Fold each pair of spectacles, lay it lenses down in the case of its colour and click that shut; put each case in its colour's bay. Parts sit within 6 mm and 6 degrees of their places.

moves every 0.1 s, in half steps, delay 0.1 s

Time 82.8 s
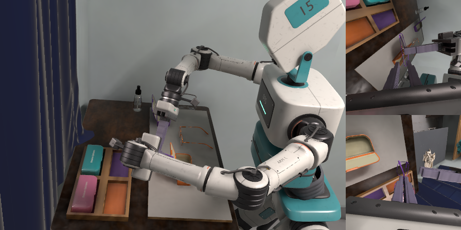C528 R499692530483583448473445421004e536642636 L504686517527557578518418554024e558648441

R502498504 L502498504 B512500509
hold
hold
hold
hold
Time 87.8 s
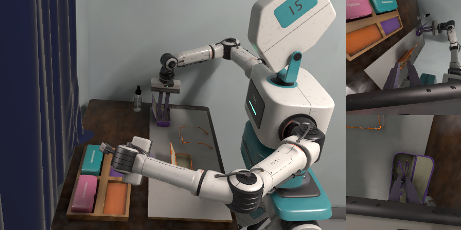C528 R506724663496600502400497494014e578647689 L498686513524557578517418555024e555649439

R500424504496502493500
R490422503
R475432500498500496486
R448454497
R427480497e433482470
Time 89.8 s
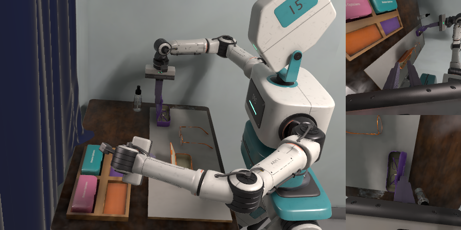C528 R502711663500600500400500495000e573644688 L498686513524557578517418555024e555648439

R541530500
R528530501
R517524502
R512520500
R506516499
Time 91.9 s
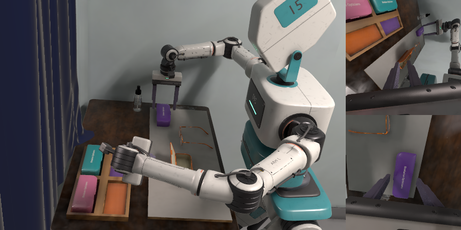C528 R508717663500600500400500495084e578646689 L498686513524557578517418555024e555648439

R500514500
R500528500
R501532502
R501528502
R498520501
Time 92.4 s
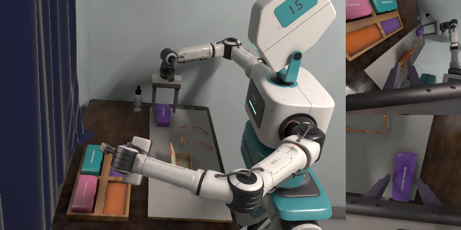C528 R508722663500600500400500495084e578647689 L498686513524557578517418555024e555648439

R500514500
R500508500
R500502500500500500460
R500500500500500500460
R500500500500500500460
hold
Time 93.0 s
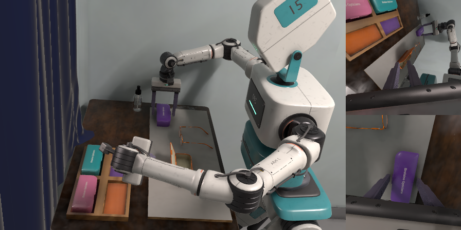C528 R508725663500600500400500495084e578647689 L498686513524557578517418555024e555648439

hold
R499500498500500500460
R499496498500500500490
R497478490500500500490
R492460477500500500490e486486496 Le499500498
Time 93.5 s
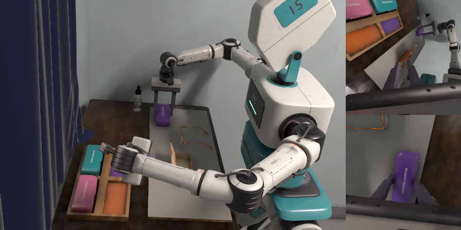C528 R508724663500600500400500495064e578647689 L498686513524557578517418555024e555648439

R478464448
R467476423
R460488403
R459494397
R457498393
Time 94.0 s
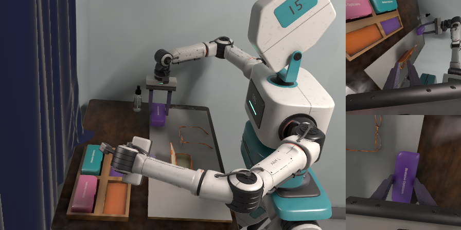C528 R501717647500600500400500495064e566645684 L498686513524557578517418555024e555648439

R455498393
R456498394e425492438
R457498393e428490432
R457496393
R457498393
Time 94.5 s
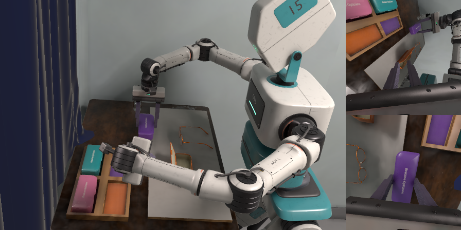C528 R488717614501600500400501495064e540644663 L498686513524557578517418555024e555648439

R456498394
R456498394
R457498393
R457498396
R459500404
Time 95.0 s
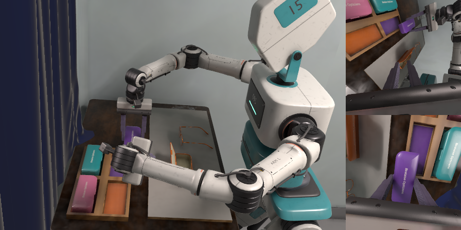C528 R477716584501600500400501495064e527645635 L498686513524557578517418555024e555648439

R464506415
R474514437
R482520462
R490516485
hold
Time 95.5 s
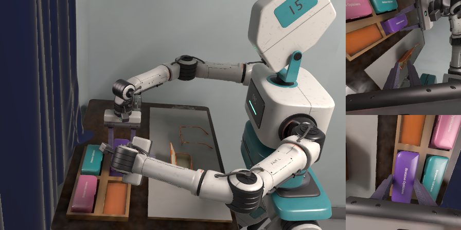C528 R470719566501600500400501495064e524647618 L498686512524557578517418555024e555648439

hold
hold
R500498500
hold
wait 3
R501510502
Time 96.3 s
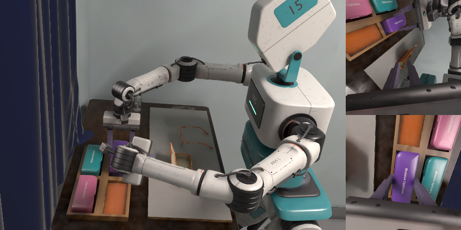C528 R469720566500600500400500495064e524647617 L498686513524557578517418555024e555648439

R501522502
R499528503
R498524501
R500518500
R500512500
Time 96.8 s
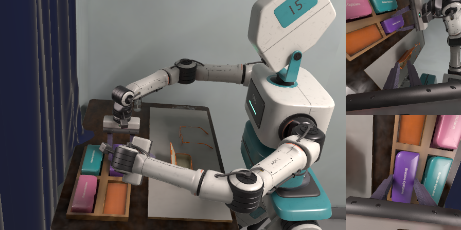C528 R469725566500600500400500495064e524650617 L498686513524557578517418555024e555648439

R500506500
R500502500
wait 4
R501502502
hold
hold
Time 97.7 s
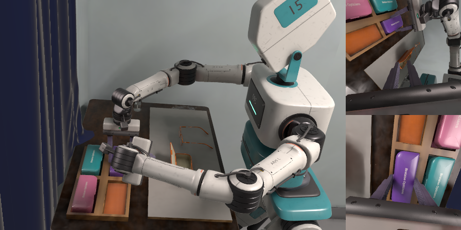C528 R469727566500600500400500495064e524651617 L498686513524557578517418555024e555648439

R500502500500500500522
hold
hold
hold
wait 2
R500488500 L500492504502504508476
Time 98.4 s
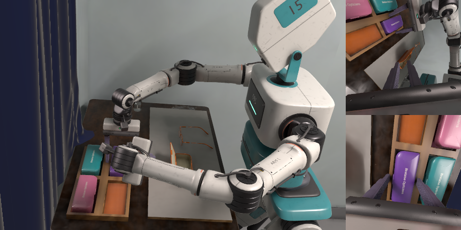C528 R469727566500600500400500495086e524651617 L498686513524557578517418555024e555648439

R500468500 L501478511503510521500
R506454506 L501468515506520540500
R519454517 L500466516510530563500
R536464537500498500460 L500468516509538575500
R558474559500498500460 L500468516507542579500
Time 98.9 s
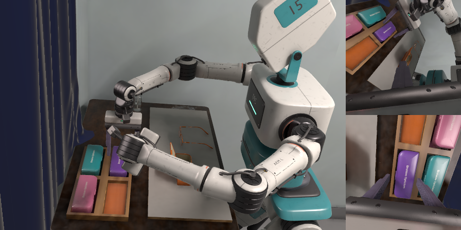C528 R471719568499600500400499495086e524646622 L498680516517560578549426546000e557647437

R573482574499498498460 L498466517503542580500
R580486579e536486606 L498466517500544580500
R581490581501498497460e542486598 L500466516499546576500
R582492583501498497464e553488596 L500468516496546575500
R582490583 L500468516492546577500e510492492
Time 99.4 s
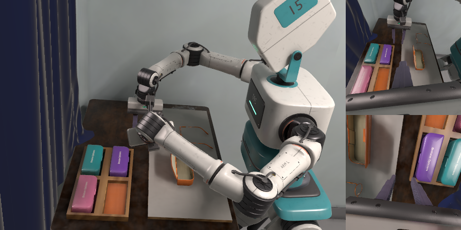C528 R490713588498600499400498493046e533642651 L498671520501566575598486512000e561646434

R582490583503498496500 L499466514490548576500e508490493
R581490581 L499464514487548576500e502488499
R581492581501498497500 L497468515481548574500e500492500
R578492580 L499466514479548573500e496488505
R576494577501498497500 L500466516477548570500e494486506
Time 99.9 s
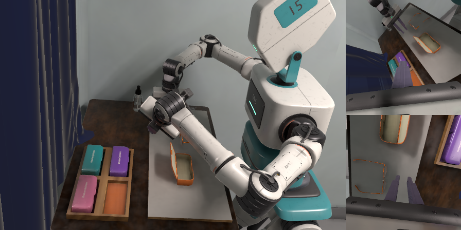C528 R512710611499600500400499491024e552641675 L498661524483570570577553465000e562644433

R564506563 L500468516480542559500
R541522541 L501466515485530543500
R521526522 L501476511488518525500
R508512510 L500488504
hold
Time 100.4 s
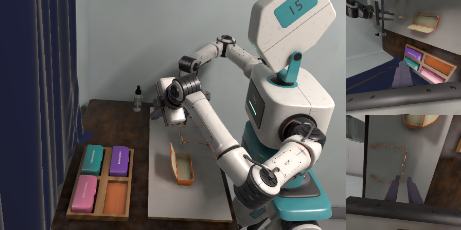C528 R527713625499600500400499490024e571644687 L498652529472571565528570435000e560640435

hold
hold
R501512502
R501524502
R500526500
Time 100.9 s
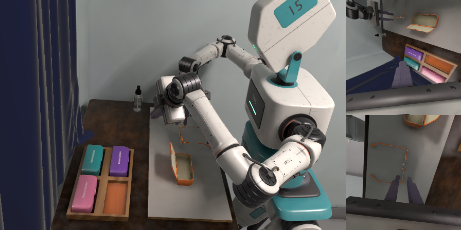C528 R527715625500600500400500490024e571644687 L498652528472571565528570435000e560640435

R499522498
R500518500
R500514500
hold
R500502500501500502476
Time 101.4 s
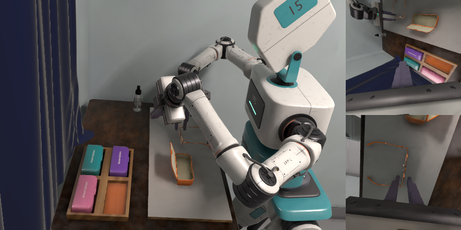C528 R527720625500600500400500490024e570645686 L498652528472571565528570435000e560640435

hold
hold
hold
hold
hold
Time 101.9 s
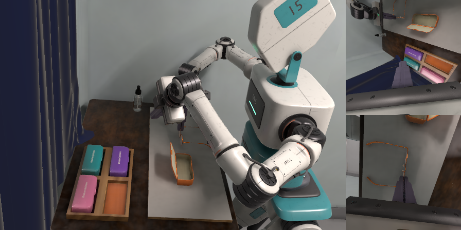C528 R527720625499600501400499490002e570645686 L498652528472571565528570435000e560640435

R500496500
R500472500
R498446496
R496434489499500498500
R492434477500504496500
R488444466500516488500
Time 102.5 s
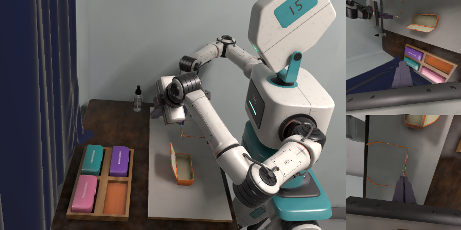C528 R526709624500600500400500491002e568642685 L498652528472571565528570435000e560640435

R487456455501530481500
R485468444498546471500 L498500501
R486478437491560464500e438484454
R485484431484570459500
R483484427480576459500 L499504503
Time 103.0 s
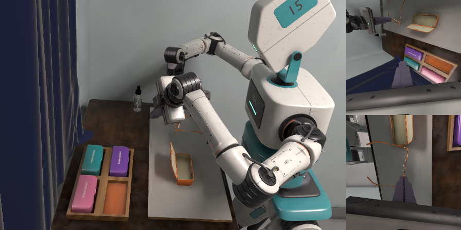C528 R523699611521598494406522525002e553638675 L498652528472571565528570435000e560640435

R481484424472576461500 L494518517
R478482423467574465500 L487536535
R473482426469566473500 L481550549
R470482430472554481500 L479558553
R472484436478538489500 L480552547501500502500
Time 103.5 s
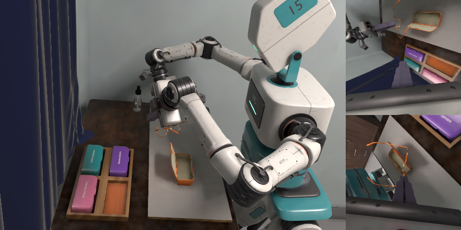C528 R517694590535579450455561565002e550643673 L495660535472571565528570435000e556643438

R478488448486524496500 L485538535
R488494470493510499500 L492520518
R497498490
Re501492502 Le499500498
R500500500500500500500
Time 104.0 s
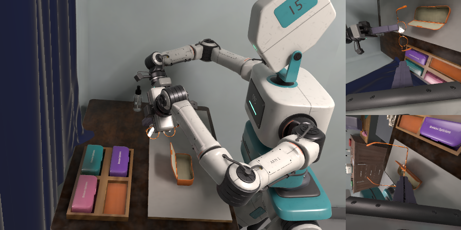C528 R513692578528571435472571565002e549645673 L491668543472571565528571435000e552646442

hold
L500504504
L495524523
L491546546501498502500
L492552557
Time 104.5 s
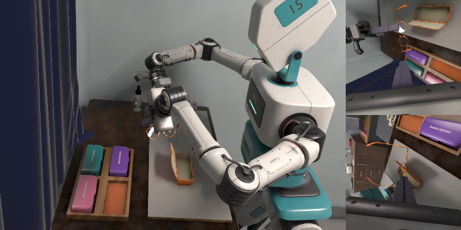C528 R513692578528571435472571565002e549644673 L491671545472571565528571435000e551647443

L503548555
L525536550e486504519
L547524545
L550518541
L544522542
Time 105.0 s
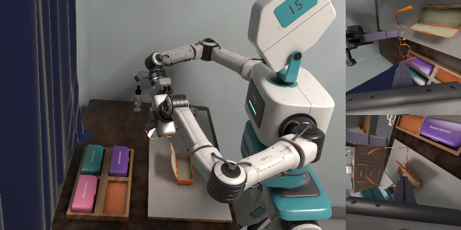C528 R513692578528571435472571565002e549645673 L497682561471570565528571436000e545650450

L529526541
L519524535
L516520530
L515516524
L513510516
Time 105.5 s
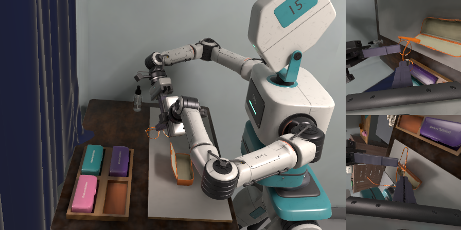C528 R513692578528571435472571565002e549645673 L504689571471570565528571436000e542653455

L508500507
L508478493
L511454487
L524444498
L543446515
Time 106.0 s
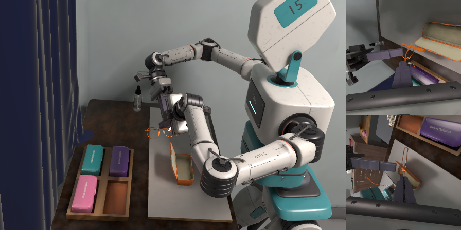C528 R513692578528571435472571565002e549645673 L507683571470570565528571436000e542649455

L563462527
L575480529
L577500524
L569514514e493490513
L547526495e503502496
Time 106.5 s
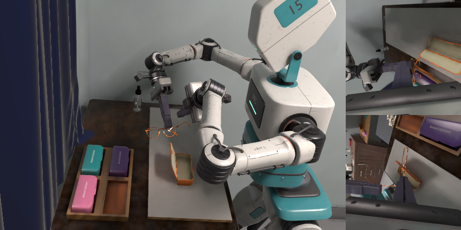C528 R513692578528571435472571565002e549645673 L524676577470570565528571436000e539644460

L519530476
R500500500 L479524470
L447512474
L433512482
L431516490
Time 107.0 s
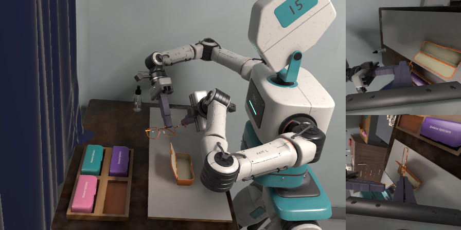C528 R513692578528571435472571565002e549645673 L524682572471570565528571436000e542647454

L438518495
L446518498
L460518502
L473516506
L487510505
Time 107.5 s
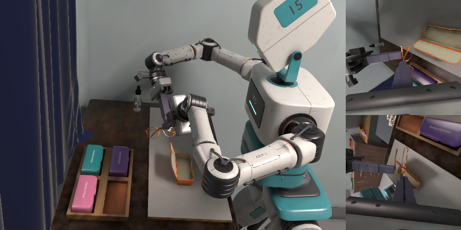C528 R513692578528571435472571565002e549645673 L508687571471570565528571436000e542651454

L495504503500500500514
hold
hold
L500500500
hold
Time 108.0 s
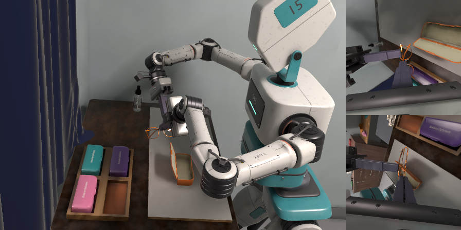C528 R513692578528571435472571565002e549645673 L507688572471570565528571436000e542652455

hold
L500502500
L499506503
L497508506
L495510507
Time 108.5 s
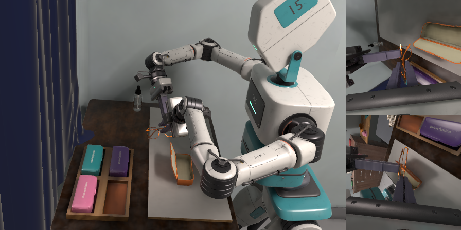C528 R513692578528571435472571565002e549645673 L506689572471570565528571436014e542652455

L497510506
L500506504
hold
hold
L500500500498500501486
hold
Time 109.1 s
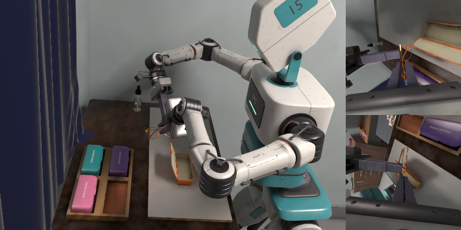C528 R513692578528571435472571565002e549645673 L506691573471570565528571436014e541653456

L500500500500500500500
hold
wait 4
R500500500500500500522
hold
hold
